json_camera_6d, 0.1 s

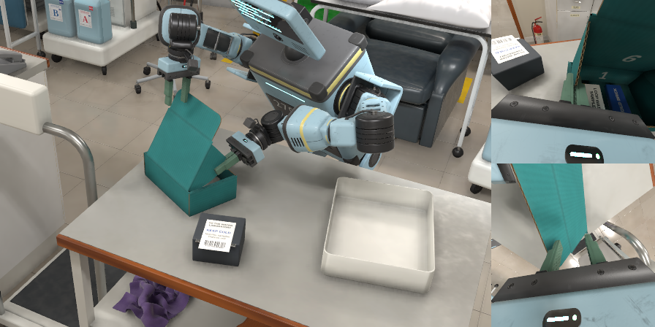R -194 -180 1800, -13 87 47, -75 22 -62, 43. L -76 15 1780, -78 58 -24, -54 -43 72, 2. Base. Camera 1114, 5 -83 -55
{"right": {"position": [-0.194, -0.180, 1.800], "rotation": [0.649, 0.434, -0.624, -0.749, 0.223, -0.624], "gripper": 0.043}, "left": {"position": [-0.076, 0.015, 1.780], "rotation": [-0.318, -0.690, -0.650, -0.540, -0.431, 0.723], "gripper": 0.002}, "base": [0.000, 0.000, 0.000]}

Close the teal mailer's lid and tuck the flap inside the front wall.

{"right": {"position": [-0.185, -0.166, 1.816], "rotation": [0.649, 0.434, -0.625, -0.758, 0.293, -0.583], "gripper": 0.058}, "left": {"position": [-0.076, 0.016, 1.780], "rotation": [-0.326, -0.696, -0.640, -0.538, -0.421, 0.730], "gripper": 0.001}, "base": [0.000, 0.000, 0.000]}
